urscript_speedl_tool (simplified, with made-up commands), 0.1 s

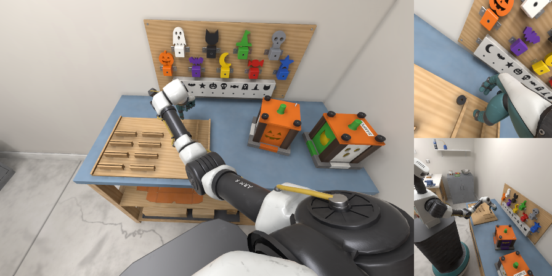R -103 555 608, 0 100 0, 12 0 99, 44, tips 15 17 124, 24 77 126, 7 76 125, -10 41 66, -21 39 59. Base. Head -29 49. Camera 642, 1 77 63, 100 -2 0

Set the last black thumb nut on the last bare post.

speedl(in_tool([0.083, -0.005, 0.065, 0.01, 0.02, -0.29]), a=5)
rq_move(138)
set_thumb([0.000, 0.000, 0.000])
set_index([0.000, 0.000, 0.000])
set_middle([0.000, 0.000, 0.000])
set_ring([0.000, 0.000, 0.000])
set_little([0.000, 0.000, 0.000])
set_base([0.000, 0.000, 0.00])
set_head([0.00, 0.00])
